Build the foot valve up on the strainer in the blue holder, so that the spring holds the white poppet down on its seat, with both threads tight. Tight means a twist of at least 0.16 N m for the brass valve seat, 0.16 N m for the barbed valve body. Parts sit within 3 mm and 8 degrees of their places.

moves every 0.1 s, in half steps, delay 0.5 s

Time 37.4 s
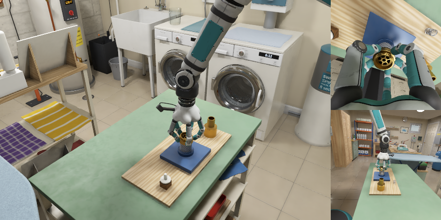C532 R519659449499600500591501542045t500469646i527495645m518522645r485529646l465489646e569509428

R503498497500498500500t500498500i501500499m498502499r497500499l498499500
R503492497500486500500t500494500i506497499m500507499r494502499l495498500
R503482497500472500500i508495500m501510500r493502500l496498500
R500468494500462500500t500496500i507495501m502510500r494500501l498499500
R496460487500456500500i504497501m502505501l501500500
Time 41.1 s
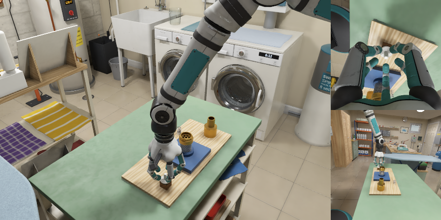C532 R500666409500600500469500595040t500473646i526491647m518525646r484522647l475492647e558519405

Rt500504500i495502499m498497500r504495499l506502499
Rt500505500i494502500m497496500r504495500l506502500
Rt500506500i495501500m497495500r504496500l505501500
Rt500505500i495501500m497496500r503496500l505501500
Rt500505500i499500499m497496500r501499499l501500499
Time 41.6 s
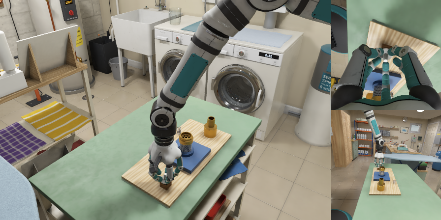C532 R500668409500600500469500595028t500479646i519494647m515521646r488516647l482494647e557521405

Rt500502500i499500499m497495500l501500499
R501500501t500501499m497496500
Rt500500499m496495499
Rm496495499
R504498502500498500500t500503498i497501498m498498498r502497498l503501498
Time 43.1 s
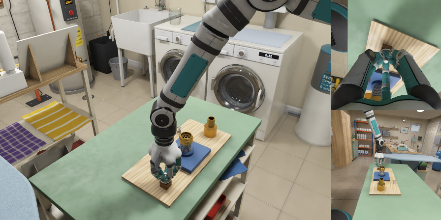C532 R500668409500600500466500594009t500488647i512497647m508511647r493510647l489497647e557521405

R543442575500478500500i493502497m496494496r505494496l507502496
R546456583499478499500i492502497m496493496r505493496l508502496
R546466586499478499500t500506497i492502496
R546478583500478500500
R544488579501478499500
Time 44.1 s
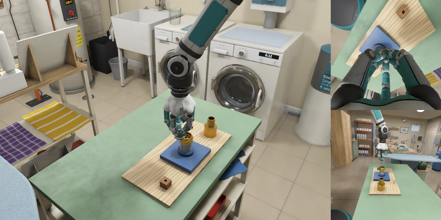C532 R514641437500600499433500574008t500488647i512496647m508510647r493510647l489496647e574497419

R503502500500498500500
R503498500
hold
R503498500
R504502502
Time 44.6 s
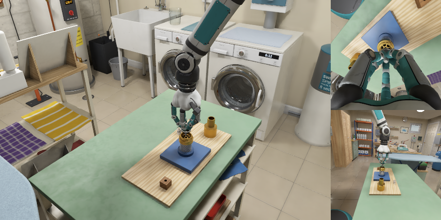C532 R519644447500600499422501563008t500488647i512496646m508510647r493510647l489496647e575499425

R504506504
R504508504
R504510502
R503510500
R503510500
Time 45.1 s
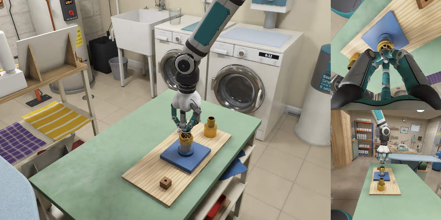C532 R519645447500600500421500562008t500488647i512496646m508510647r493510647l489496647e574499425

R503508500
R503508500
R501510501
R501510501
R503510500
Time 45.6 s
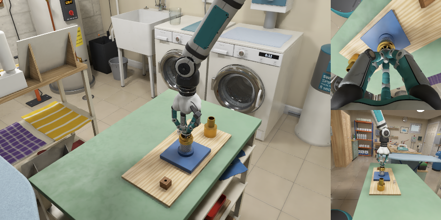C532 R520648448500600500421500562008t500488647i512496646m508510647r493510647l489496647e573501426

R503508500
R503508500
R504508502
hold
hold
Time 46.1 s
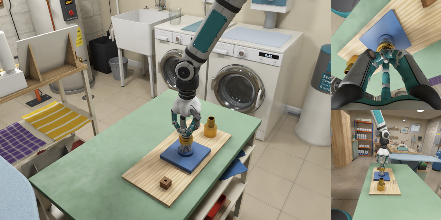C532 R520651448500600500421500562008t500488647i512496646m508510647r493510647l489496647e572503426

R501498501
hold
hold
hold
hold
R504500502t500503499i496501498m497497498r503497498l504501498
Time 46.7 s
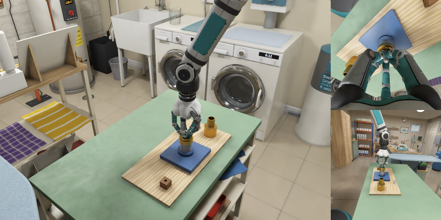C532 R520653448500600500421500562008t500488647i512496646m508510647r493510647l489496647e571504427

R504502502500498500500t500499500i499500500m500499500r500499500l501500500
Ri501500500m500501500r500501500l499500500
R503500500500496500500m501501500r499501500l499500500
Rt500499499i501500499l499500499
R504498502500496500500t500499500m501501500r499501500l499499500
R504490502500492500500t500495500i505498500m503504500r497504500l495498500
R501478501499488501500t500492500i508497500m504506500r495507500l491497500
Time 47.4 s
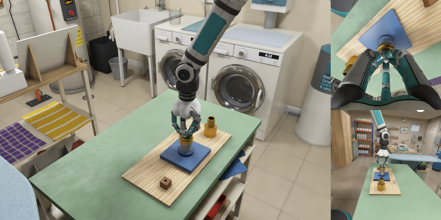C532 R520652448500600500421500561010t500487647i513496647m508510647r493510647l489496647e571504427

R501464507499482501500t500490500i510496500m506508500r493508500l489497500
R501458516500480500500t500489500i511496500m506509500r493509500l489497500
R497468538500478500500t500491500m505508500r494508500l491497500
R493486562500476500500
R491508580500476500500
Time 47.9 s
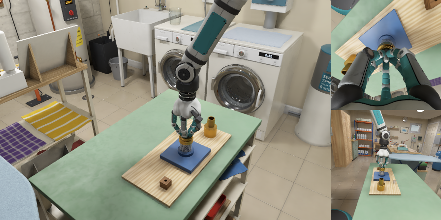C532 R520652448501600500418500558014t500485647i515495646m510512647r492512647l487495647e571504427

R489524587500474500500r499501500
R489538587500474500500
R491548583501474501500
R492554571501474501500
R494556555501476501500
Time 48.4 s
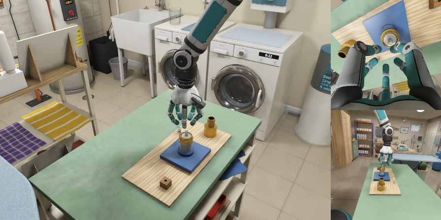C532 R518645458500600500408500539043t500470646i528491646m517524647r483524647l472491646e575501429

R498554535501478501500
R499546520501480501500
R500532508501482501500
R501518501501484501500
R501508499
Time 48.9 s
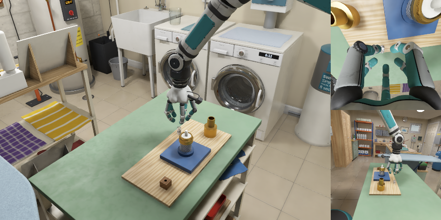C532 R515656478500600499401500517044t500470646i528491646m518524647r482524647l472491647e572517442

hold
R503498500500500500500
hold
R503498500t500502500i499501500m499498500r501498500l501501500
R503502500t500505500i496502500m497495500r503496500l505502500
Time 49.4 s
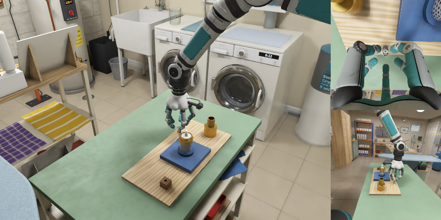C532 R514667483500600500400500498044t500470646i528491646m518524647r482524647l472491647e570527446

R503508500r503496500
R503514500t500505500i496501500m496495500r503496500l505501500
R504518499t500505500i496501500m496495500r503496500l505501500
R506520500t500505500i496501500m496495500r503496500l505501500
R504520502t500505500i496501500m496495500r503495500l505502500
R503516500t500505500i495501500m496495500r504495500l505502500
R500508500t500505500i495501500m496495499r504495500l505502500
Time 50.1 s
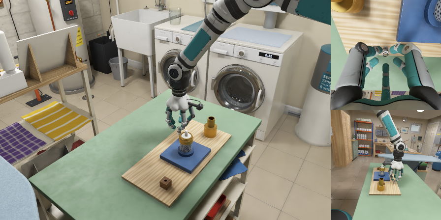C532 R514668483500600500400500497038t500473647i526492646m516522647r484522647l474492647e569528446

R501504499t500505500i495502500m496495499r504495499l505502500
Rt500505500i495502500m496495500r504495500l505502500
Rt500500499i495502500m499499500r501499500l501500500
Rt500499499i495502500m500499499r500499499l500500499
R503500500t500504499i498501499m496495497r503495498l505502498
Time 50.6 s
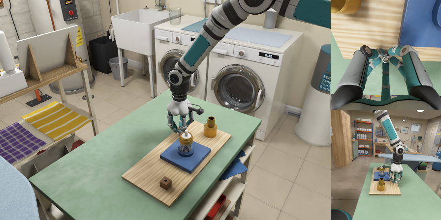C532 R514674484500600500400500498021t500481647i520493647m510514647r488515647l482494647e569533447

Rt500508497i494502496m494491495r506491495l510504495
Rt500509496i492502494m493490494r507490494l512504494
R503498500500498500500m493491495r506491495l510504495
R501496499500496500500t500507497i493501496r505492495
R501488499500488500500i494501497m494492495l508503496
